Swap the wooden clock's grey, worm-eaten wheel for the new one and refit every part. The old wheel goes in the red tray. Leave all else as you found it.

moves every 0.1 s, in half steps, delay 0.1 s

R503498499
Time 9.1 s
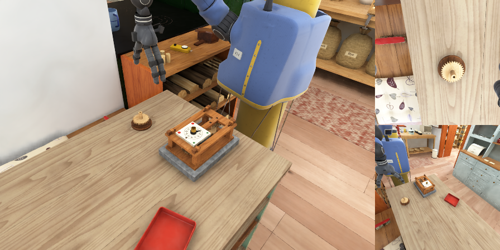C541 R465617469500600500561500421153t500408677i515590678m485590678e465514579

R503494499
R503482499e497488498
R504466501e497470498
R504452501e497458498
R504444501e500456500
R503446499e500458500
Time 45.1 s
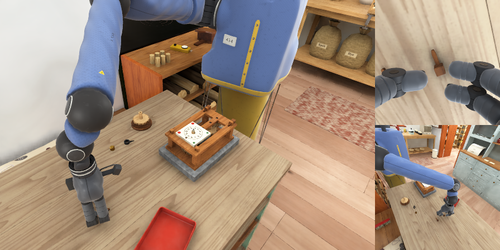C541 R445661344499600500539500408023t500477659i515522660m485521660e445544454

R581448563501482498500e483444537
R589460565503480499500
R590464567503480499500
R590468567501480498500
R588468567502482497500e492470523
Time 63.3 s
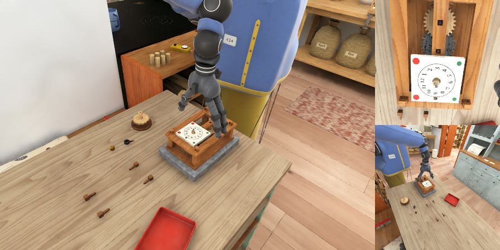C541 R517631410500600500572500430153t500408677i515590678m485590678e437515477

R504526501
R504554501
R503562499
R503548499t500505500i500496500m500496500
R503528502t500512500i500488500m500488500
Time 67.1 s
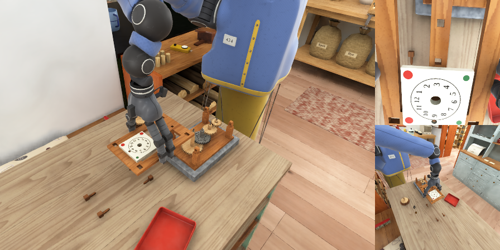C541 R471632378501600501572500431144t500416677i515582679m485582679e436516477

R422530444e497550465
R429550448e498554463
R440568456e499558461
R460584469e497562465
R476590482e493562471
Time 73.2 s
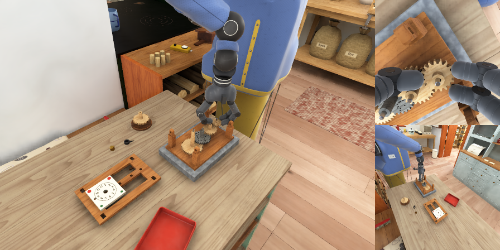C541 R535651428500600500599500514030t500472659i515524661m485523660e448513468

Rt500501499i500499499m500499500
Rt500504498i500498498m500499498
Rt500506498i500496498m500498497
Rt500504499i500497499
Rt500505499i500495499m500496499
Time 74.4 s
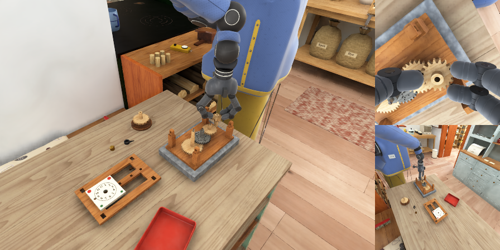C541 R535641428500600500599500514029t500472659i515524661m485523660e448506475

R504442498e500472526
R514446493e511474517
R530448484
R554462466502500501500
R572482452
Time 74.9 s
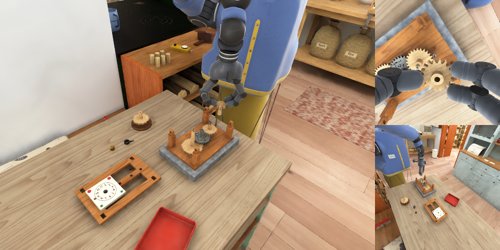C541 R538626425500600500599500514029t500472659i515524661m485523660e453499477

R585504443e577506438
R587516445e578512436
R582530448t500506497i500494497e574524434
R574546453m500496499e567536434
R561564461t500507497i500493497e556548436
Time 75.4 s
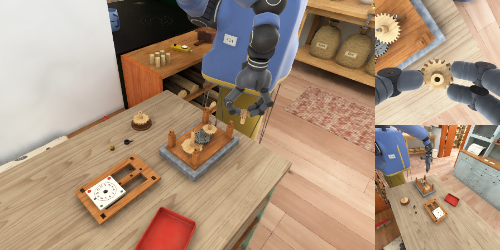C541 R559630411499600501599501513029t500472659i515524661m485523660e474503460

R550578468e545556439
R536590478498500499500m500496498e530562443
R523592487e520562451
R511580495e510554463
R503564499
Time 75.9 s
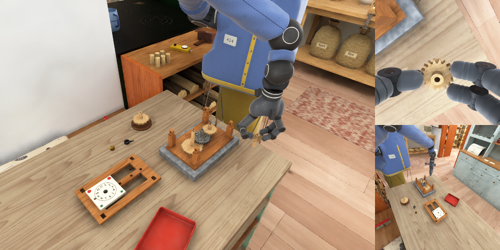C541 R569654404499600502599501514029t500472659i515524661m485522661e483517446

R501546503
R501534503
R502518501
hold
hold
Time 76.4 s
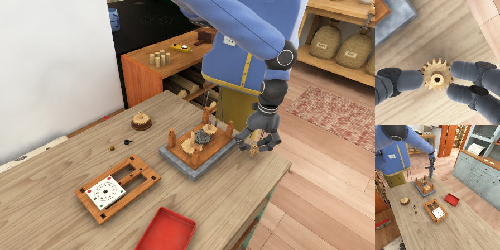C541 R569661404499600501599500514029t500472659i515524661m485522660e483522443

hold
R502500501t500504498i500497498m500498499
R502502501t500500501i500499500m500499500
Rt500498500i500502500m500502500
Rt500497500i500503500m500503500
Rt500495500i500505500m500505500
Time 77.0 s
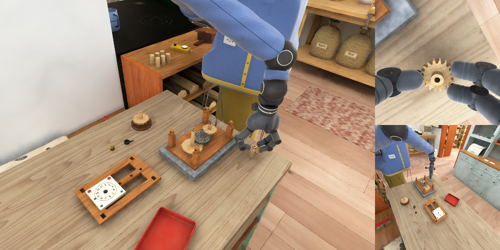C541 R569662404500600501599500514033t500470659i515526661m485524660e483522443

R502494501t500492500i500508500m500510500
R502474501t500495500i500507500
R502456501
R502464501
hold
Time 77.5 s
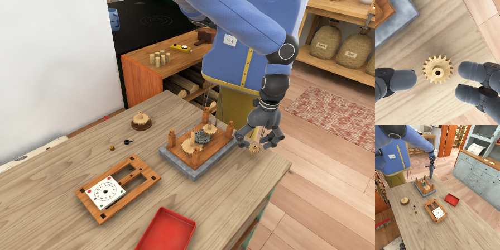C541 R569656404500600501599500514047t500464659i515533661m485533661e482519445

R502498501
hold
hold
Rt500494507i500507506m500507506
Rt500478517i500525516m500524516
Rt500461519i500544518m500544518
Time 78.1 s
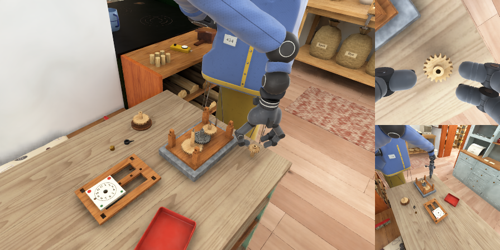C541 R569656404500600501599500514054t500461663i515537664m485537664e482519445

Rt500456512i500548511m500548511
hold
Rt500482498
Rt500491497i500504499m500505499
hold
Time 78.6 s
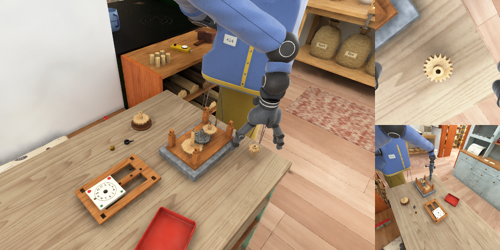C541 R569656404500600501599500514153t500412678i515589679m485589678e482519445

R502492501t500503500i500497500m500496500e503494502
R498470503t500513500i500489500m500488500e498478513
R491444506500502500500i500489500
R478434512500508500500t500510499i500490499m500490499
R465438517500514500500t500506499i500490499m500489499
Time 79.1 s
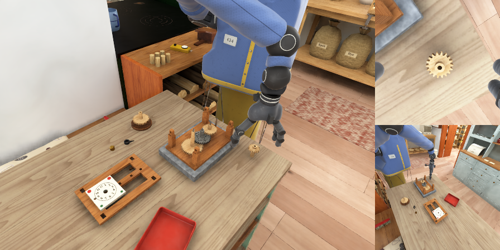C541 R568648405500600501599500512135t500421677i515579679m485579678e479513450

R454450520502524501500t500505500i500489500m500489500
R451462520502534501500t500505500i500488500m500488500e451486535
R448474521500538500500t500506500i500488500m500487500e449492534
R446480524500540500500t500507500i500488500m500488500e445496533
R445486526502540501500t500508500i500488500m500488500
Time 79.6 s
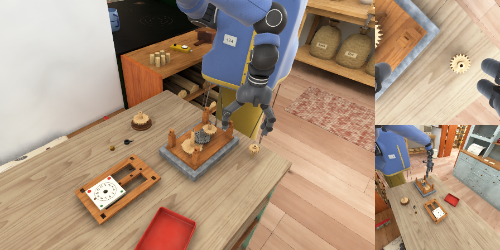C541 R553637411500600500598500482107t500431677i515561678m485560678e465508460

R444488523502540501500t500508500i500488500m500488500
R444492523502540501500t500509500i500488500m500488500
R443492525499540502500t500509500i500488500m500488500
R445494526499538502500t500509500i500495500m500495500e449504538
R446492524502538501500t500509500i500495500m500495500e450504539
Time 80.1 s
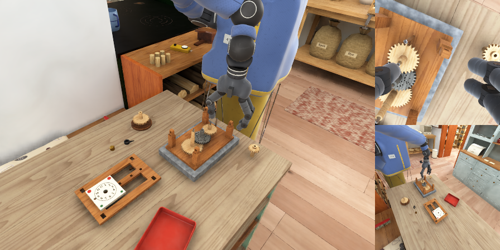C541 R537635417500600500585500448078t500444677i515544678m485544678e450510469

R449492524502536501500t500509500i500497500e453506536
R454494520502532501500t500501500i500499500m500499500e457506532
R472496513500520500500t500503500i500496500m500496500
R492498504t500503500i500499500m500499500
Rt500505500
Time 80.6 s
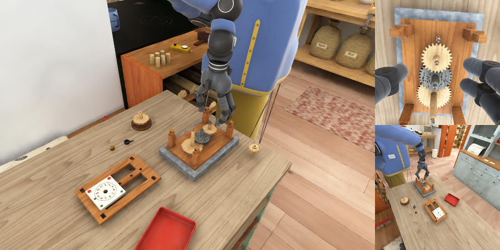C541 R528634421501600500571500430069t500450677i515542678m485541678e442511476

Rt500505500m500501500
R502502501t500501500i500499500m500499500
R502522501501500503500t500504499i500496499m500497499
R502544501t500502500i500501500m500501500
R503560499t500502500i500501500m500501500
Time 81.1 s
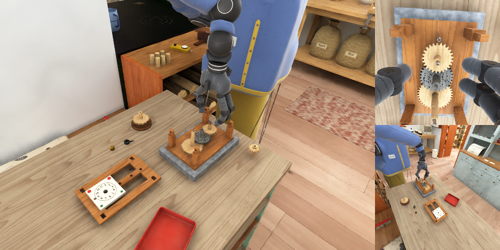C541 R528638421499600501571501430061t500456676i515539678m485539678e442513474

R503562499e493540474
R502552501e496532481
R503538502t500504500i500496500m500496500e495526485
R503520502t500505500i500495500m500495500
R502508501t500505500
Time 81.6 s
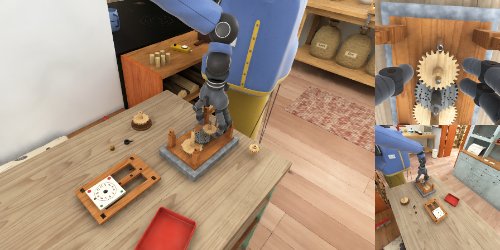C541 R528652421499600501571501430059t500459677i515540678m485539678e442521468

Rt500505500i500495500m500495500
Rt500505500i500495500m500495500
Rt500505500i500495500m500495500
Rt500502500i500499500m500499500
Rt500505498i500497499m500497499
Rt500509498i500494499m500495499
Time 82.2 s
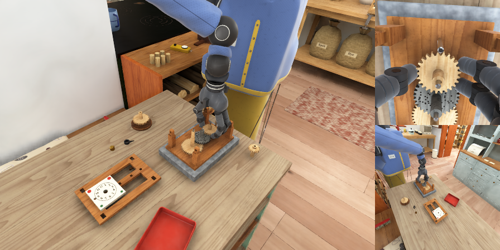C541 R527652421499600501571501430050t500463677i515535678m485535678e442521468

Rt500510497i500493498m500494498
R504498501i500492499m500493499
hold
hold
R503472499t500510498i500493498
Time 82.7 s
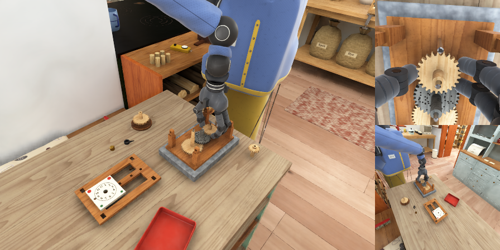C541 R528652421499600501571501430048t500464676i515534678m485534678e442521468

R502446501
R503430502e497462529
R503430502e502460530
R503438499e500466526
R501446503e498474525
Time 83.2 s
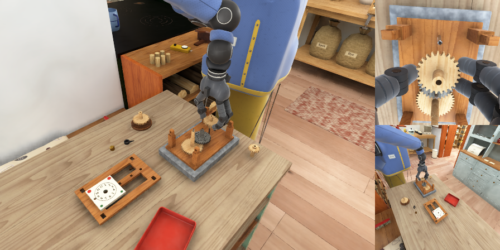C541 R528637421499600500571501430048t500464676i515534678m485534678e442512475

R487466516e483484530
R469488532e466496537
R447508551e444510549
R434522564e433520559
R428530570e428526565
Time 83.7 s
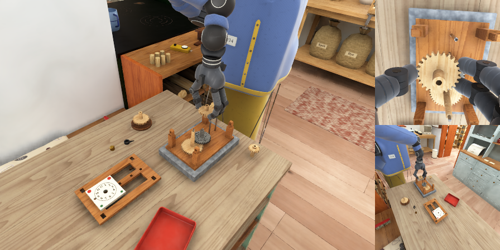C541 R519634429499600500571501430048t500464676i515534678m485534678e432511487

R431532569e430528566
R431538569e434534564
R436546565e437538559
R442560560e442548548
R451570549e450554532
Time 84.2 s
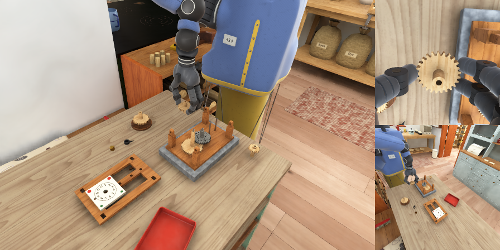C541 R499647448500600500571500430048t500464676i515534678m485534678e415520502

R467568531e463552512
R485560516e477546495
R498546506e487536487
R503532502e493528488
R504516501e493516496
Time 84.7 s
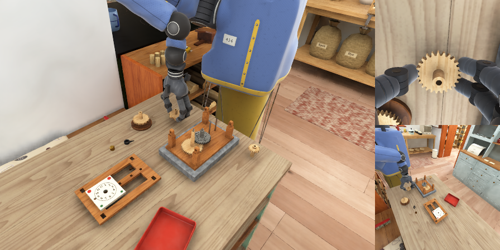C541 R494662453500600501571501430048t500464676i515534678m485534678e410531501

R502504501e493508503
hold
hold
Rt500507499i500495499m500495499
R502498501t500502500i500498500m500498500
Rt500499500i500501500m500501500
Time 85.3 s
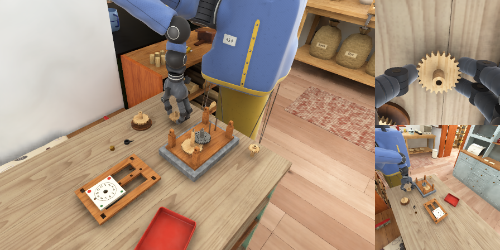C541 R494663453499600501571501430049t500464677i515535678m485534678e410531501

Rt500498500i500502500m500502500
Rt500497500i500503500m500503500
R503492499t500496500i500504500m500504500
R506470494t500495500i500505500m500506500
R513444487t500497500i500503500m500504500
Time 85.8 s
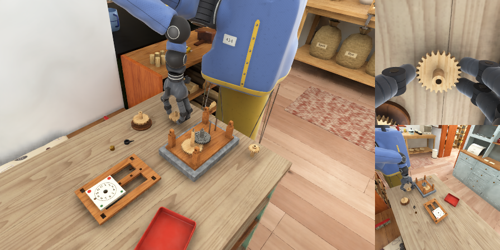C541 R494659452499600501571501430059t500458677i515540678m485539678e411530502

R525426469t500492500i500508500m500509500e522454503
R538422449i500507500e537448484
R549430429e547454464
R554442421e551464452
R557450418e552474446
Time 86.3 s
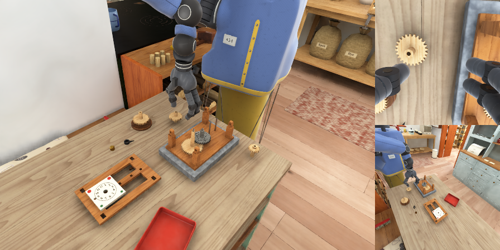C541 R505642436499600501571501430073t500451677i515547678m485547678e422517495

R558456416e555478443
R559462417e556484441
R558468419e555488443
R548480431e546496451
R536492449e534502463
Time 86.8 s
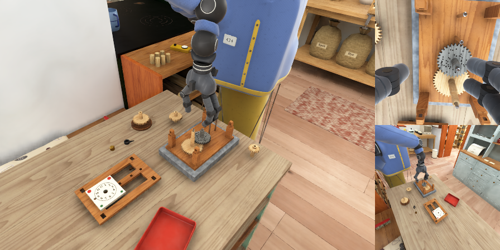C541 R518634417499600501571502430073t500451677i515547678m485547678e438512479

R519498474
R510498492
hold
hold
R502526501
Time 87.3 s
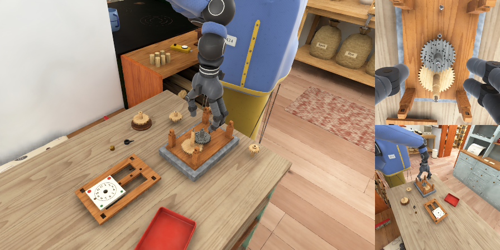C541 R520635413499600501571501430073t500451677i515547678m485547678e440512477

R500556500
R500574500e489546473
R502572501498500499500e489544476
R503562502e493540478
R503546502t500504500i500496500m500496500
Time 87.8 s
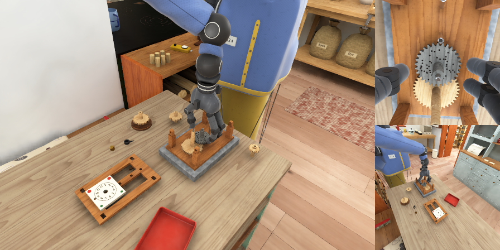C541 R520651413500600501571501430073t500451677i515547678m485547678e439522470

R503526502t500505500i500495500m500495500
R503510499t500505500
Rt500505500i500495500m500495500
Rt500505500i500495500m500495500
Rt500501500i500495500m500495500
Rt500501500i500499500m500499500
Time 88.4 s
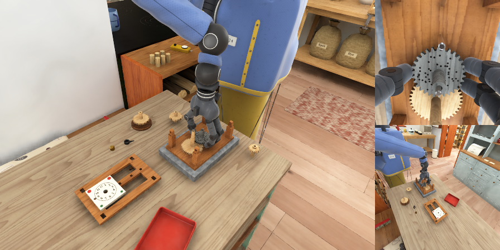C541 R520655413500600500571500430062t500457677i515541678m485540678e438525469

Rt500505499i500497499m500497499
R503498502t500510498i500496499m500495499
Rt500511498i500494499m500494499
hold
R502492501i500493499m500493499
R503472499
R504448501
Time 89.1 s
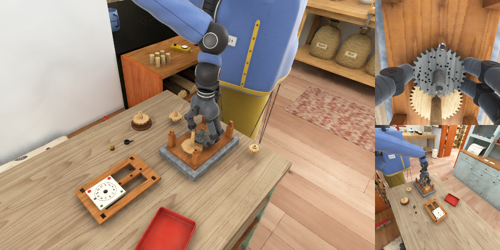C541 R520652413500600500571500430060t500458676i515540678m485540678e438524470

R503434502e503462524
R503432502e504460527
R503436499
R501442498
R498438489
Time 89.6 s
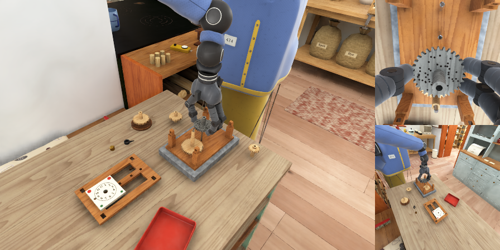C541 R520637413500600500571500430060t500458676i515541678m485540678e439514476

R495436475502496501500
R486450445502476501500e523472501
R479472419500454500500e532480485
R473496403500442500500e536494471
R470510399499440502500
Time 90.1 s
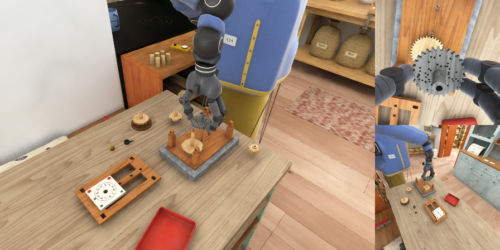C541 R515627397500600501588500452060t500458676i515541678m485540678e446508475

R469520401499438502500
R471524402497438501500e541512455
R471526402497440501500e547512454
R471526402496440502500e551516452
R471528402496438502500e553522449
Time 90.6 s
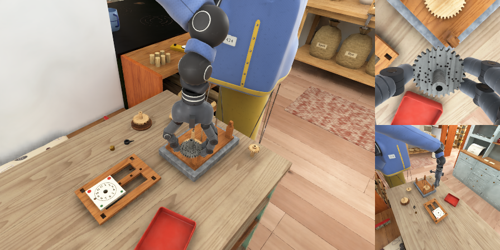C541 R505635368500600501599500512060t500458676i515540678m485540678e458511463

R472528400496438502500e558524447
R472526400497440501500e562526445
R471526402497440501500e555542443
R469526401496438502500e543568438
R471530402496438502500e538590434
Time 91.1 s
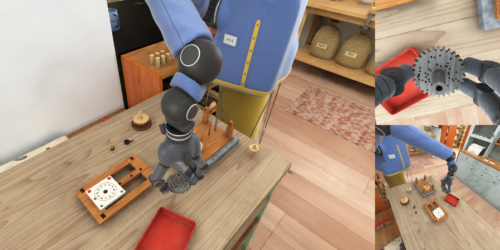C541 R498641344500600501581499559060t500458676i515540678m485540678e473520449

R473532403497440501500e545600431
R474534409496444502500e551602433
R481534427496454502500e555588443
R487530451498466503500e549570458
R494516477498482503500e534540474
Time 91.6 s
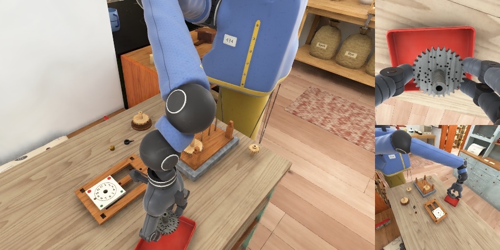C541 R491650323501600501547499588060t500458676i515540678m485540678e485541434

R502506494
hold
hold
hold
hold
R504520501500498500500
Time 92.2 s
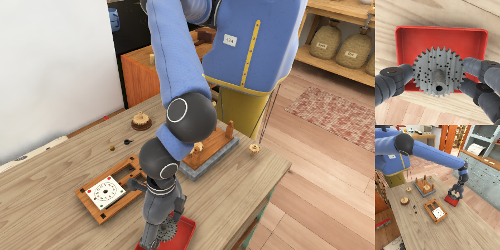C541 R491651322500600500545500590060t500458676i515540678m485540678e486542434

R506540502500494500500e500544486
R506554502e495556485
R503550502e494552487
R502540501
R503530502
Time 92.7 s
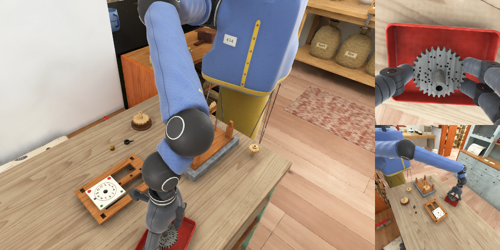C541 R492663322500600500542500591060t500458676i515540678m485540678e484551432

R503516502
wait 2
Rt500505499i500496499m500496499
Rt500501500i500499500m500499500
Rt500498500i500502500m500502500
Rt500497500i500503500m500503500
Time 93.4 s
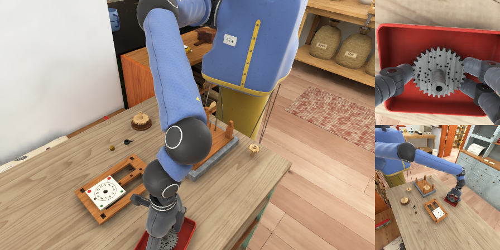C541 R492665322500600500542500591063t500456677i515542678m485541678e484552431

Rt500496500i500504500m500504500
R502492501
R502466504m500503500
R500434507
R496408521
R492398538500502500500t500498500i500502500m500503500
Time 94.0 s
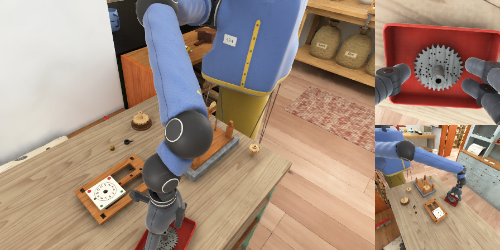C541 R491657323500600500542500591070t500453677i515545678m485545678e482544434

R485408562500510500500m500502500
R478426584503522499500
R472452601503530499500e407454566
R471476610501532498500e396468571
R471490613501532498500
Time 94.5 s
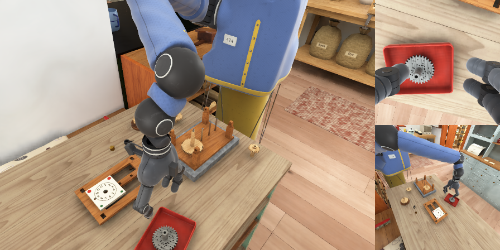C541 R485638345499600499559502581073t500451677i515546678m485547678e459528452

R473494614504534498500e411478573
R473498614504534498500e426470573
R472498616503534499500e426478576
R471498617503534499500e420496579
R469498616504534498500e421506577
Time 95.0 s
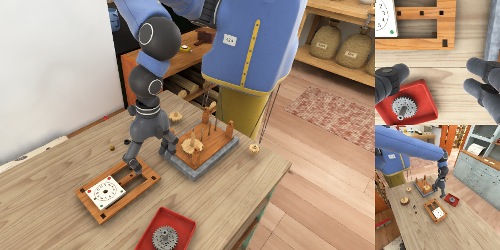C541 R478637372499600499579502562073t500451677i515547678m485547678e436522474

R469498613504534498500e423508581
R470498614503534499500e429508583
R472498616503534499500e437502585
R472498616503534499500e453480589
R470498614503534499500e458478592
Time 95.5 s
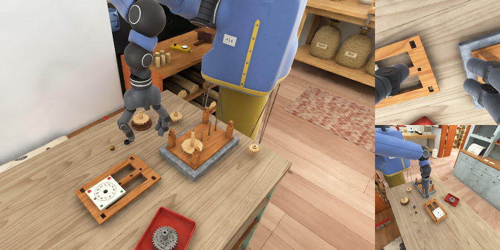C541 R470637402499600499594501535073t500451677i515547678m485547678e418520497

R470498614503536499500e453496593
R470500614503536499500e446512596
R470502614503534499500e450516599
R471506613504534498500e452522598
R473512607503532499500e455528595
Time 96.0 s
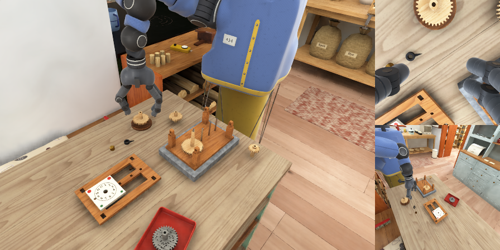C541 R461637435500600499600500501073t500451677i515547678m485547678e406521524

R478524584503524499500e464532570
R487532556503516499500
R494522527
R501508510
hold
